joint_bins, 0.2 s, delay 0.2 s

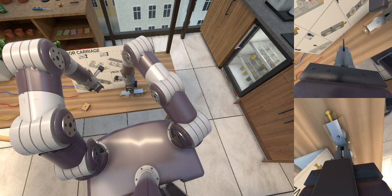R joints -22 64 -1 95 0 21 130, 463 -24 40, 1 0 -100, -95 31 -1, 8. L joints -2 21 34 103 -4 2 129, 478 172 152, 34 -1 -94, -79 -55 -28, 4. Torso joints 850. Camera 3 -15 825, 43 -11 -90, -26 -97 0

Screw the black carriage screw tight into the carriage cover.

128 128 129 127 128 128 156 0 128 128 128 128 128 128 128 0 128
